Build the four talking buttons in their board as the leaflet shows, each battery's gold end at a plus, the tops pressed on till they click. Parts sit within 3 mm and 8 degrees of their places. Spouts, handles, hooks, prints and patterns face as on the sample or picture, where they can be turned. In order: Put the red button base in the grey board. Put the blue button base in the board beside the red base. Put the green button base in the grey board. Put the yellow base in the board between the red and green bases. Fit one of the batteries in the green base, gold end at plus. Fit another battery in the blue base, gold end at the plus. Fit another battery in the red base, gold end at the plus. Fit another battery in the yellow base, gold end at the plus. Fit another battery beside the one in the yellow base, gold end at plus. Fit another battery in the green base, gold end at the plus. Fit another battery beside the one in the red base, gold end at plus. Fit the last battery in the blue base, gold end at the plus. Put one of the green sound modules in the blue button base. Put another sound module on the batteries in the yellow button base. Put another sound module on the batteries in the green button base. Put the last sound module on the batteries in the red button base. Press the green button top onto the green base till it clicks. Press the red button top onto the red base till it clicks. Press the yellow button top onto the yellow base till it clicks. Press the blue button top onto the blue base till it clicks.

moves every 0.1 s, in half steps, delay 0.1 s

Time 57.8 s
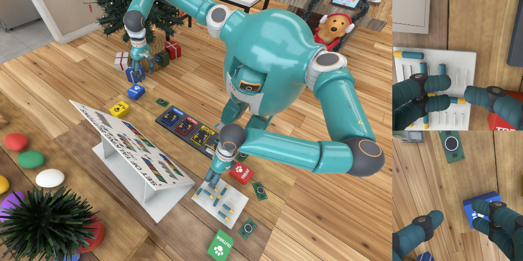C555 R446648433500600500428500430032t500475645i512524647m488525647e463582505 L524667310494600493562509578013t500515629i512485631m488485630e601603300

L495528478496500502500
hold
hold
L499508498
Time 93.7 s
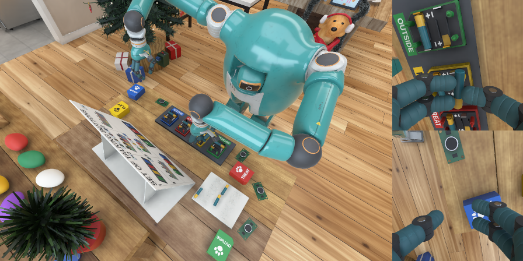C555 R446648433500600500428500430032t500475645i512524647m488525647e463582505 L512661355506598518430517431005t500512629i512490631m488490630e574613310

L496516512502482499500
hold
L500500500
hold
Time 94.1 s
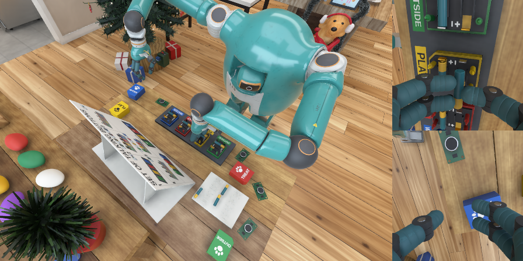C555 R446648433500600500428500430032t500475645i512524647m488525647e463582505 L511664358504598519439518423005t500512629i512490631m488490630e574615310

hold
hold
hold
L501500497
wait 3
L496514506498502501500
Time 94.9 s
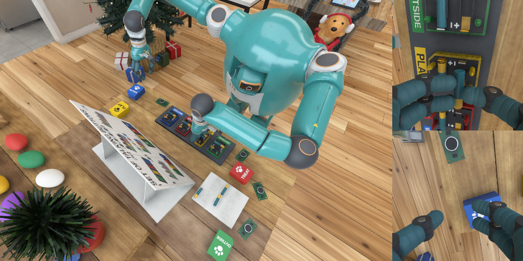C555 R446648433500600500428500430032t500475645i512524647m488525647e463582505 L511664358504598519439518423005t500512629i512490631m488490630e575615310

L493528509498506501500
L494530507
L497522503
L501516502
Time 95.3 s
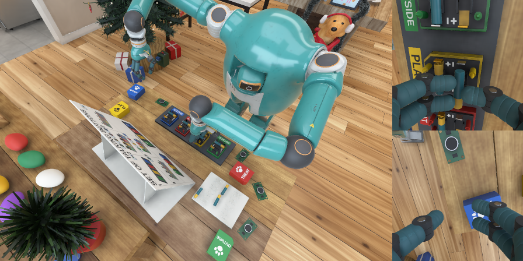C555 R446648433500600500428500430032t500475645i512524647m488525647e463582505 L510669359505598519437517424005t500512629i512490631m488490630e573618311

L500510500
L502504499
L503502497
L503504497
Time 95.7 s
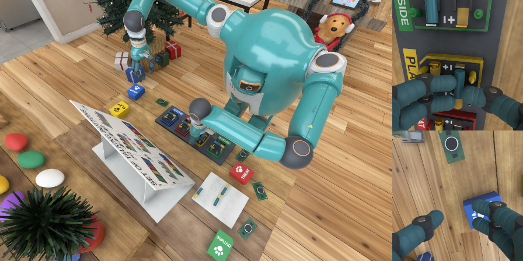C555 R446648433500600500428500430032t500475645i512524647m488525647e463582505 L511671359504598519437517424005t500512629i512490631m488490630e574618311

L500508500
L500510500
L500510500
L500508500
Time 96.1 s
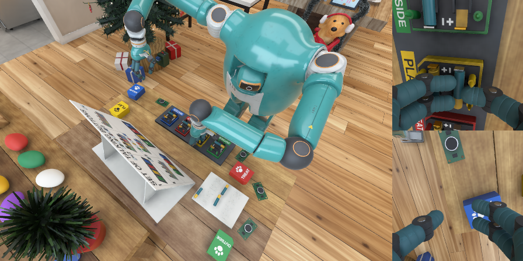C555 R446648433500600500428500430032t500475645i512524647m488525647e463582505 L511672359504598519437517424005t500512629i512490631m488490630e574619311

hold
hold
L500502500t500497499i500503499m500502500
L500500500t500500501i500501500m500501500
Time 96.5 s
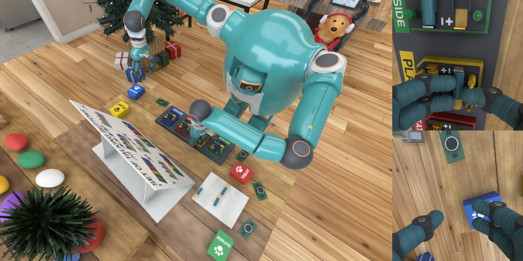C555 R446649433500600500428500430032t500475645i512524647m488525647e463582505 L511672359504598518437517424005t500512629i512490631m488490630e574619311

L500496500t500502500i500499500m500499500
L500494500t500503500i500497500m500497500
L497490497491500495500t500503500m500496500
L491488495484500492500i500496500
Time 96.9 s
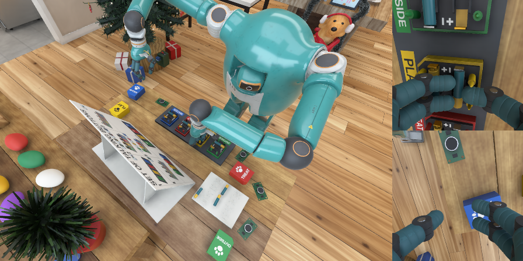C555 R446648433500600500428500430032t500475645i512524647m488525647e463582505 L510671358506599516437516424010t500514629i512488631m488488630e573618312

L488490492482500499500
L489496489485500506500
L494502490492500506500
L498506494
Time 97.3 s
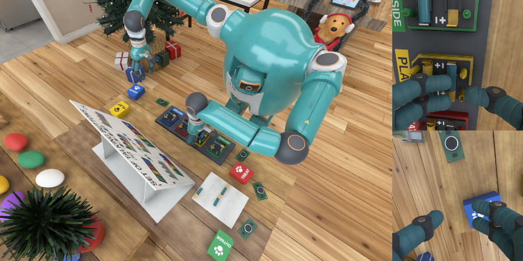C555 R446648433500600500428500430032t500475645i512524647m488525647e463582505 L508670356505600506437508423012t500515629i512485631m488486631e570615313

L499514498
L501522502
L503530503m500499501
L503536503
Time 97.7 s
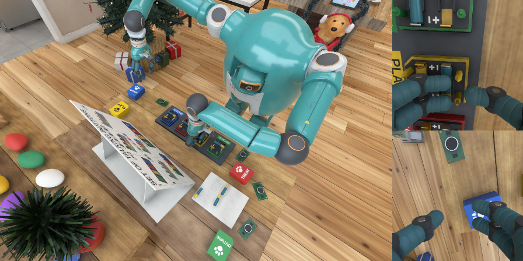C555 R446648433500600500428500430032t500475645i512524647m488525647e463582505 L508672356504600506437507423011t500515629i512486629m488487629e570616313

L502534499m500497503
L501532497i500497506m500496506
L501530497499498498500m500494507
Li500496508m500493508
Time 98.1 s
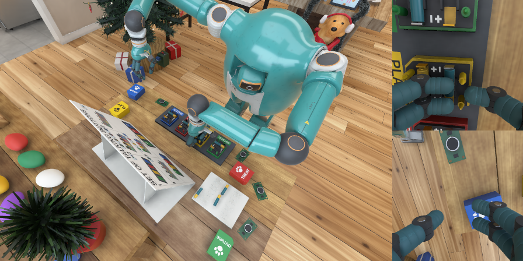C555 R447649433500600500428500430032t500475645i512524647m488525647e463582505 L509673357504600506437508423009t500515629i512488625m488489625e570617313

L500526496i500495509m500492509
L500514496499500498500i500494510m500491510
L500500496i500493510m500490510
L502496499i500493509m500490509
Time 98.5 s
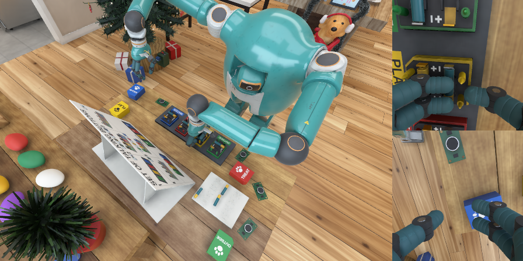C555 R446649433500600500428500430032t500475645i512524647m488525647e463582505 L508672357505600507437508423011t500515629i512487629m488488629e570616313

L504492498498502501500i500494507
L507480486498512501500
L513466464498526501500i500497502m500496502
L521456426497550503500i500502496m500503496
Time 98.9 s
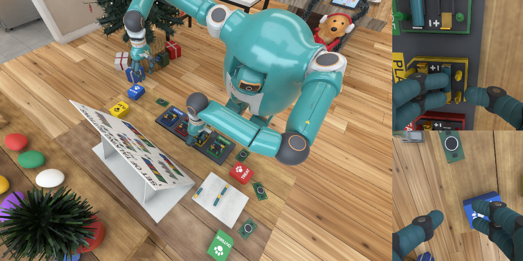C555 R446648433500600500428500430032t500475645i512524647m488525647e463582505 L509668354505600505432507427018t500515629i512481637m488479637e572613311

L529460394497572503500i500504494m500506494
L535476381498582505500
L536492379498584505500
L536502379497584503500i500501499
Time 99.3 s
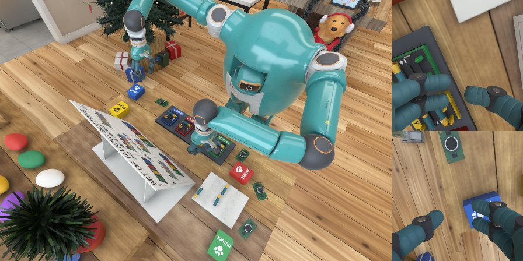C555 R446648433500600500428500430032t500475645i512524647m488525647e463582505 L515661332504600502405504470014t500515629i512485631m488484631e586607304

L536504379498584505500
L536520379500584504500
L536538385500582504500
L527546415499562503500
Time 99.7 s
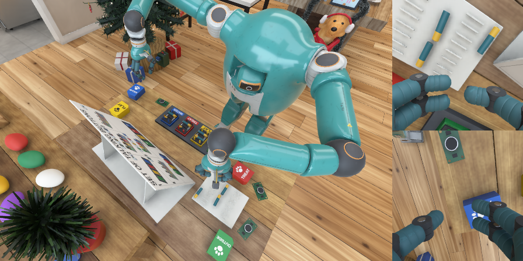C555 R446648433500600500428500430032t500475645i512524647m488525647e463582505 L522663305501600500405501531013t500515629i512485631m488485631e598607300

L517542447499540503500
L507526475498520501500
hold
hold
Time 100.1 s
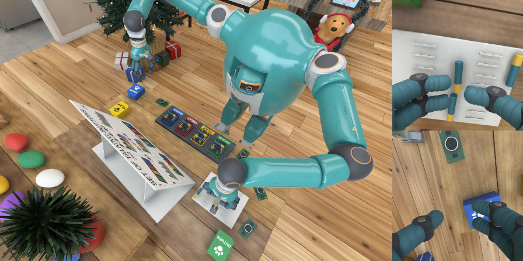C555 R446648433500600500428500430032t500475645i512524647m488525647e463582505 L525670295500600500416500554013t500515629i512485631m488485631e601609300

hold
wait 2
L499502503
hold
hold
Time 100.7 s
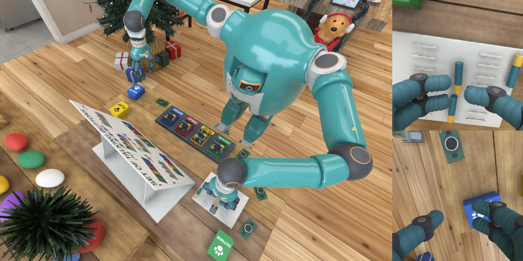C555 R446648433500600500428500430032t500475645i512524647m488525647e463582505 L525670296500600500416500554013t500515629i512485631m488485631e600609300

hold
L498508501
L498516501
L500524500502498499500
L500526500
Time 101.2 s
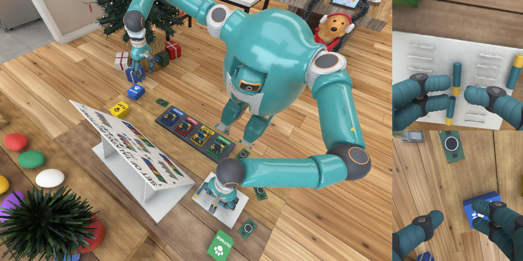C555 R446648433500600500428500430032t500475645i512524647m488525647e463582505 L525673296500600500416500554013t500515629i512485631m488485631e600610300

L500522500
L500516500
L500510500
hold
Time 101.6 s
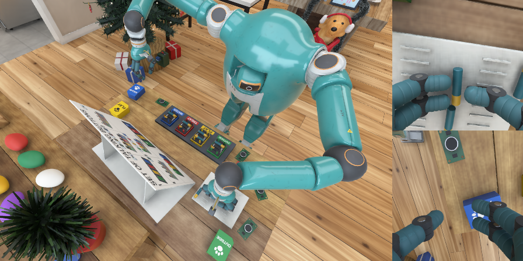C555 R446648433500600500428500430032t500475645i512524647m488525647e463582505 L525677296500600500415500553013t500515629i512485631m488485631e600612301

hold
Lt500497500i500504500m500504500
Lt500496500i500505500m500505500
Lt500496500i500505500m500505500
